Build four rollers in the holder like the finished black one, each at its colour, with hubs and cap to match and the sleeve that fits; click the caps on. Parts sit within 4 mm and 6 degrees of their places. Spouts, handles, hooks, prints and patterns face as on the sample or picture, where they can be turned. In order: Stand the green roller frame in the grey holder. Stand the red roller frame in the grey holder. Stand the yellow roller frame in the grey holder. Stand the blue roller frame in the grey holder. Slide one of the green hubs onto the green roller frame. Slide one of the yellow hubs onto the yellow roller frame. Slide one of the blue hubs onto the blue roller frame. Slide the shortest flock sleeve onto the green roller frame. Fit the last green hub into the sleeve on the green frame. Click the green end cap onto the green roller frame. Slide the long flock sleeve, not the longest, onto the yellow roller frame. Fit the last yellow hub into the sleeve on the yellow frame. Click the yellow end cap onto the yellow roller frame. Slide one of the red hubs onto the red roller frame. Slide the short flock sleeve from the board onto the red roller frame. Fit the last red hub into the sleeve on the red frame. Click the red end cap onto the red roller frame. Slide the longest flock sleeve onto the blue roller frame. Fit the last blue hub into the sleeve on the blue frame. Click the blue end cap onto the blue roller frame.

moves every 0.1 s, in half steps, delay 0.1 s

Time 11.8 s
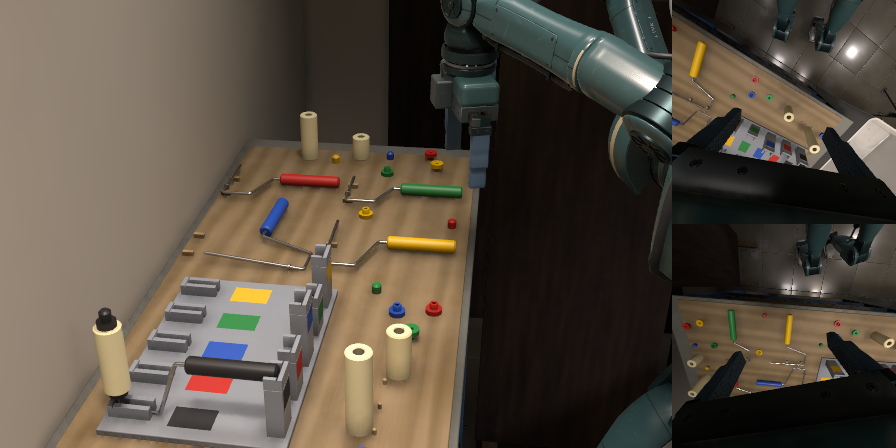C529 R553622592500600500513500401110e616588628 L539623516500600501513501401110e582583456

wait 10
R499502503500504500500
R500504507501510502500
R498506513499516503500
R498508515499522503500e506516513
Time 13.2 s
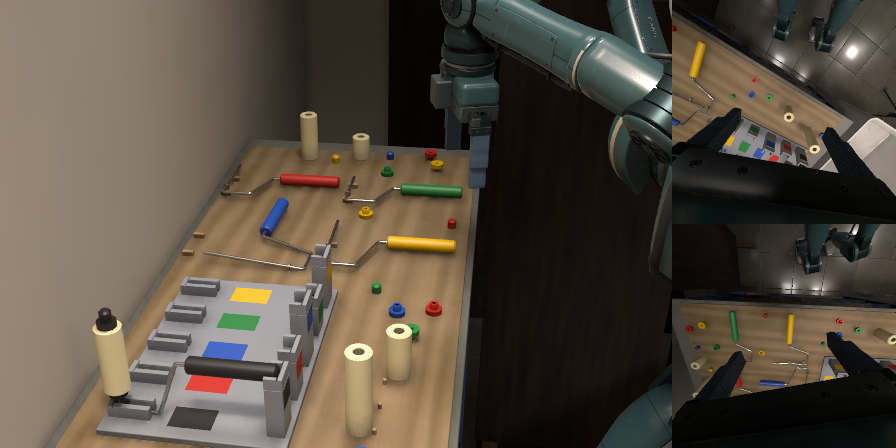C529 R553622593499600500508501400110e616588628 L539623516500600501513501401110e582583456

R498510520500528504500e505520516
R497512523499532505500e508522516
R496516524497538507500e510524517
R495520526497542507500e509526518
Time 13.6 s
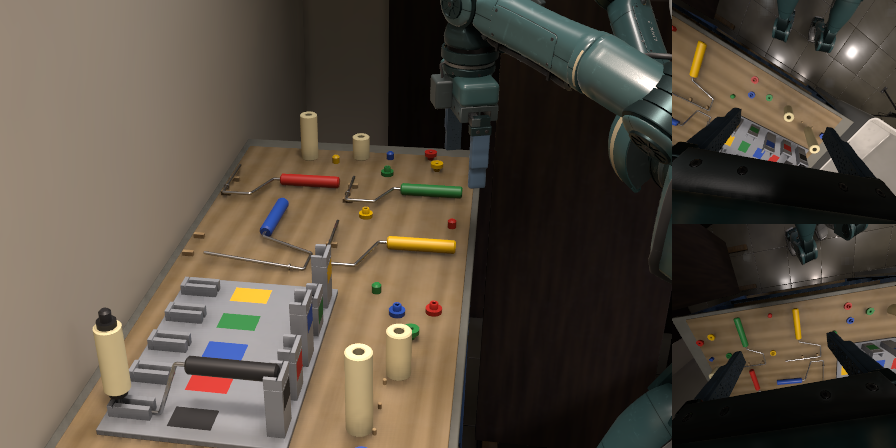C529 R552625597495600500486499401110e617592631 L539623516500600501513501401110e582583456

R495522526497546507500e510530520
R495522526498550508500e508534521
R492526526496554509500e506538522
R490528525494558509500e505538520
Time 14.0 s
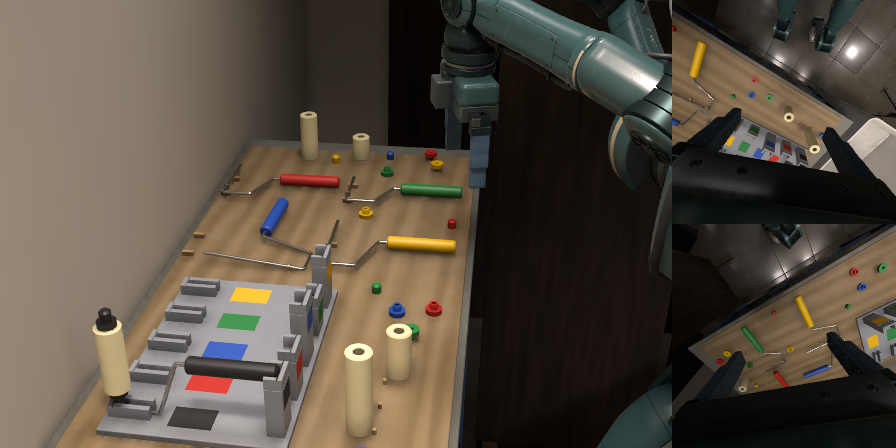C529 R551630603489599500452495413110e619599635 L539623516500600501513501401110e582583456

R489532523492560510500e503544520
R486532520492560510500e498548520
R483534515489562509500e495548519
R480534510487564510500e492548517
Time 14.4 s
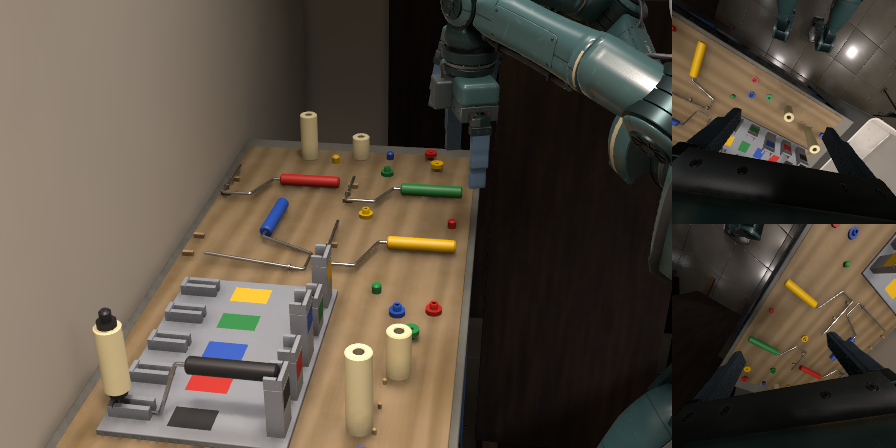C529 R548636608482598500419486443110e620608640 L539623516500600501513501401110e582583456

R479534504486564511500e491552515
R476532498484564512500e487552513
R473532493484562512500e483550510
R471530487482562513500e476550507
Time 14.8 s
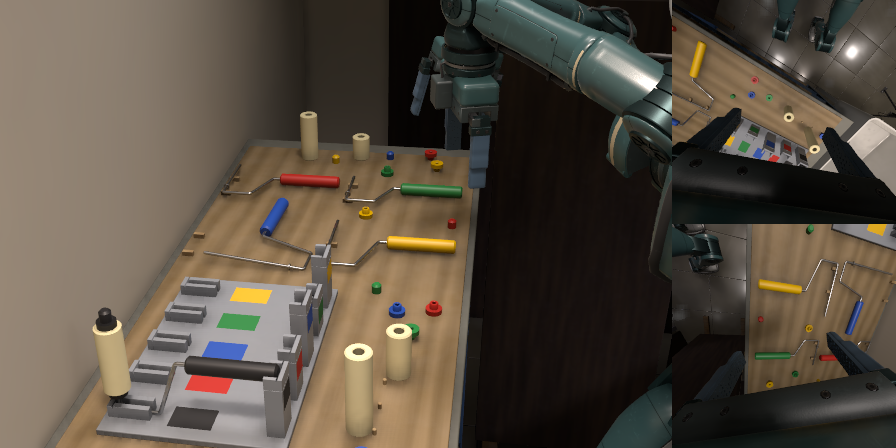C529 R543644609474597499404474488110e618619643 L539623516500600501513501401110e582583456

R470526481481560514500e474546504
R468522475479558515500e471544502
R468518470478556514500e467544499
R466512464476554515500e463540497
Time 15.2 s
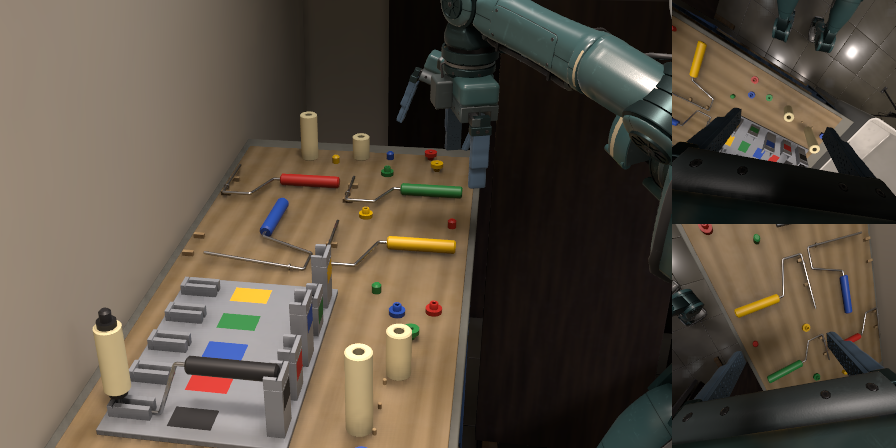C529 R537649604464593499412466534110e613629644 L539623516500600501513501401110e582583456

R465510463476550515500e464536494
R468506459474548516500e463532492
R468502456474544516500e463526492
R469496453474540516500e460520489
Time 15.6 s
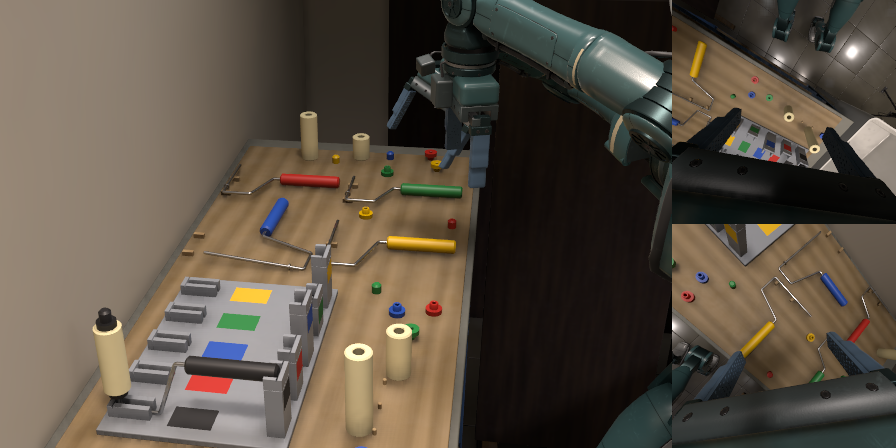C529 R529651596453588498435467569110e604638643 L539623516500600501513501401110e582582456

R472492451473538514500e459518487
R476490454473534514500
R479490454473530514500
R482488455475526513500e472506489
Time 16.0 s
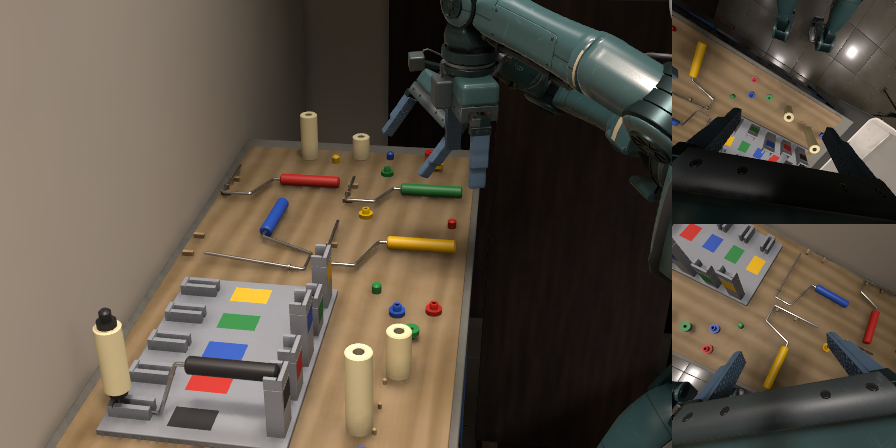C529 R523650586442582496460477589110e596642640 L539623516500600501513501401110e582583456

R484486458477524512500
R487486463478520511500
R489490467480518510500e479502489
R491488470484514508500
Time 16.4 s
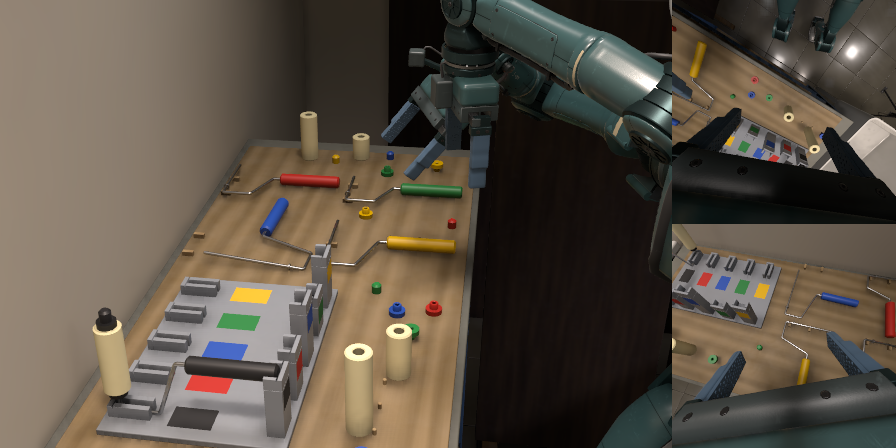C529 R520647577435575493477490597110e589644637 L539623516500600501513501401110e582583456

R494488475485512507500
R495492480489508505500
R496494486493506504500
R499496491495504503500e496498498
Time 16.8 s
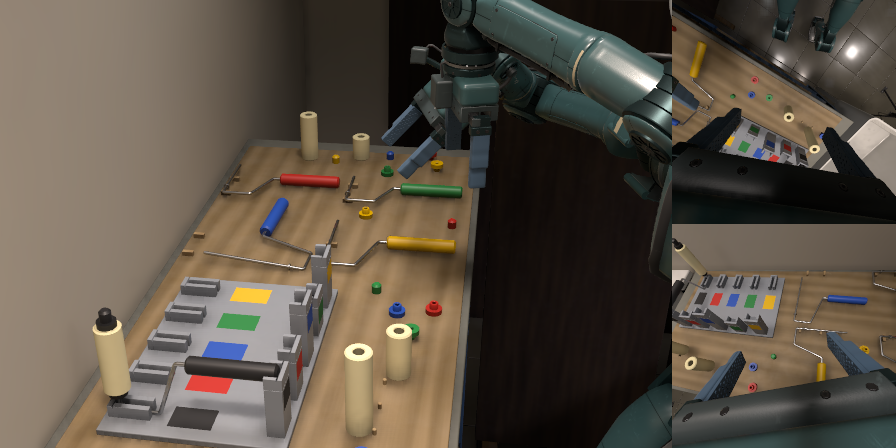C529 R519645572431571491486498599110e585645635 L539623516500600501513501401110e582583456

Re505494504
R500500500
hold
hold
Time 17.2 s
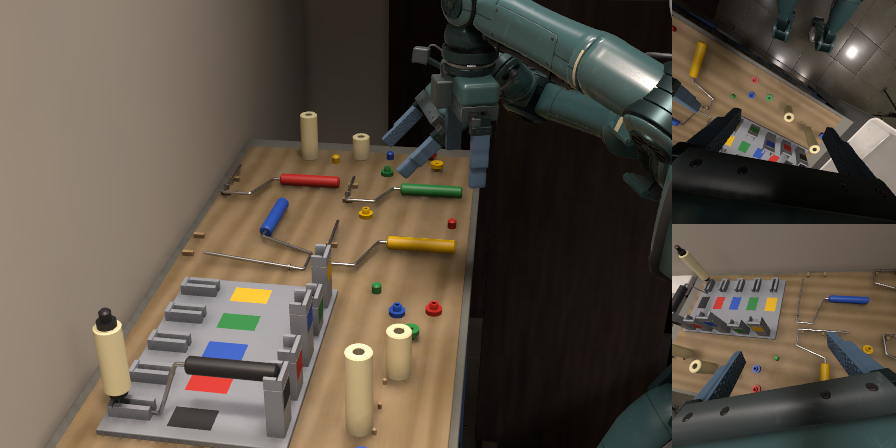C529 R519644571430571491487500599110e585644635 L539623516500600501513501401110e582583456

hold
hold
hold
hold
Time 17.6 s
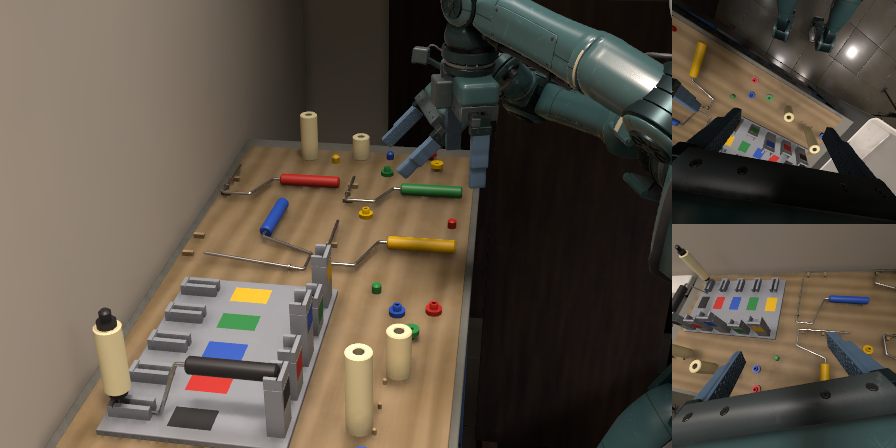C529 R519644571430571491487500599110e585644635 L539623516500600501513501401110e582583456

hold
R500492500e500492500 L500492500e500492500
R500480500e500480500 L500480500e500480500
R500466500e500466500 L500466500e500466500
R500456500e499458498 L500456500e501458502
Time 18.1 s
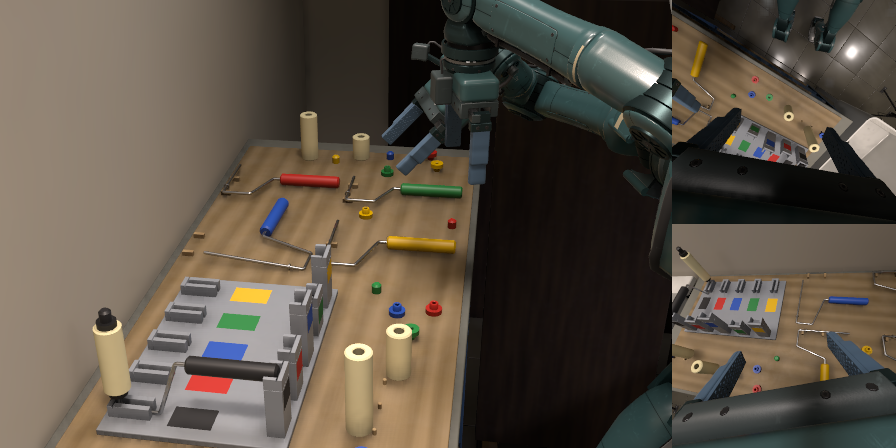C529 R519642571430571491487500599110e585642635 L538621516500600501513501401110e582581456

R500446500e495456496 L500446500e502456503
R500452500e496458498 L500452500e501458502
R500458500e500458500 L500458500e500458500
R500458500e500458500 L500458500e500458500
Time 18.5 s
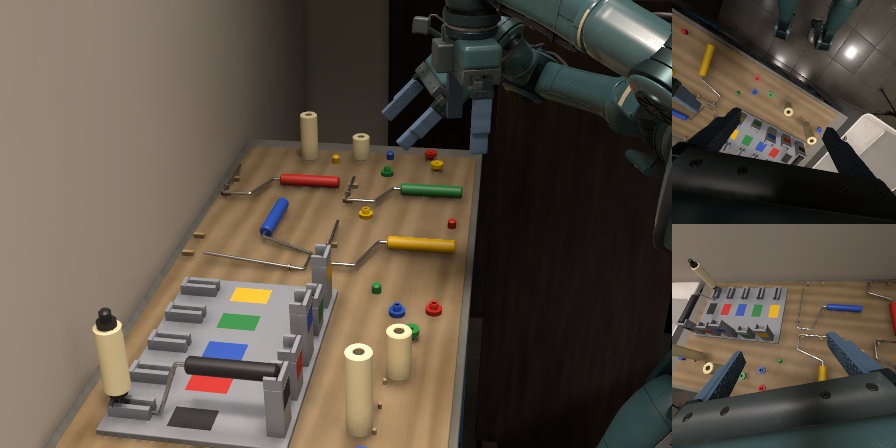C529 R519632571430571491487500599110e584633634 L539610516500600501513501401110e582572457

R500458500e500458500 L500458500e500458500
R500460500e501458502 L500460500e500460500
R500460500e501460502 L500460500e500460500
R500460500e500460500 L500460500e500460500
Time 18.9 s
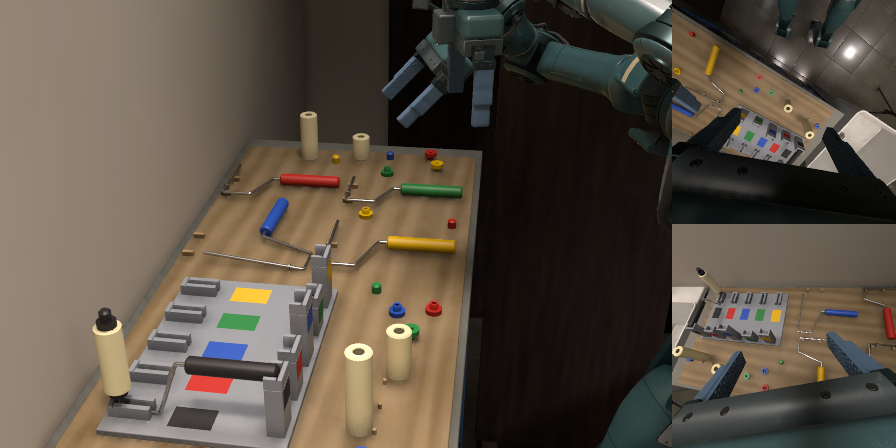C529 R519623571430571491487500599110e584624634 L538601516500600501513501401110e582562457

R500460500e500460500 L500460500e500460500
R500462500e501460502 L500462500e499460498
R500464500e503460501 L500464500e499458498
R500470500e507460503 L500470500e498460497
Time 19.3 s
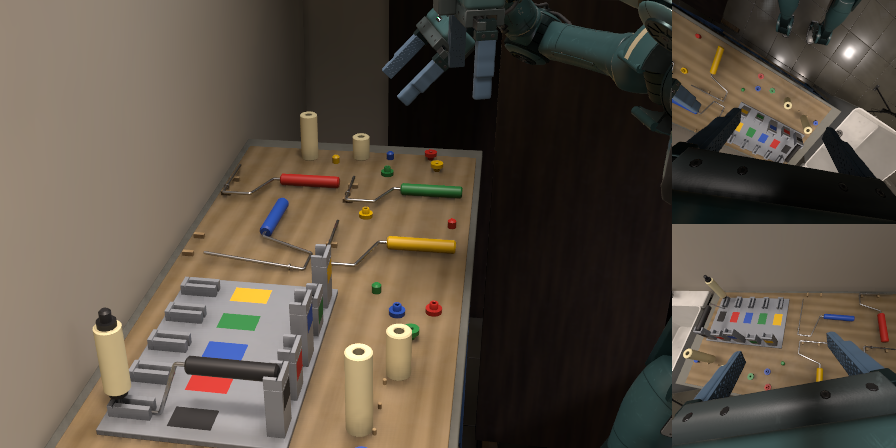C529 R519614571430571491487500599110e584615634 L539592516500600501513501401110e582554457

R500482500e507472503 L500482500e498472497
hold
hold
hold
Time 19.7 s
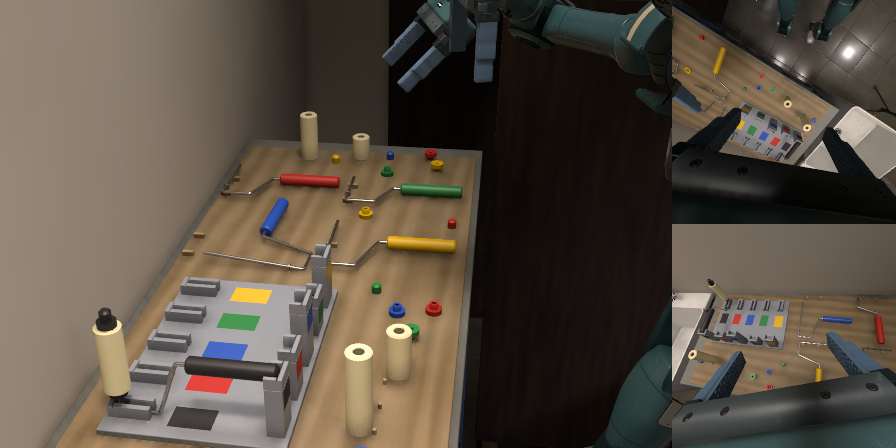C529 R519610571430571491487500599110e585609635 L539588516500600501513501401110e582548456

hold
hold
B501498499
B506493498
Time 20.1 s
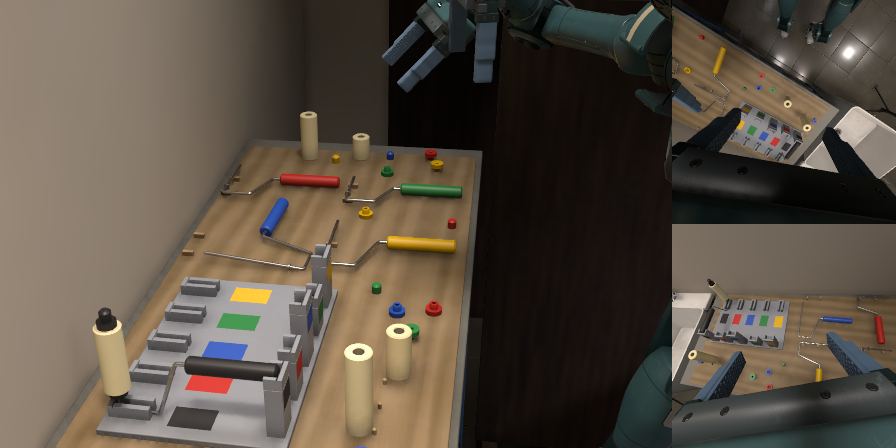C529 R519610571430571491487500599110e585609635 L539588516500600501513501401110e582548456

B512485496
B518477493
B522472491
B524469490
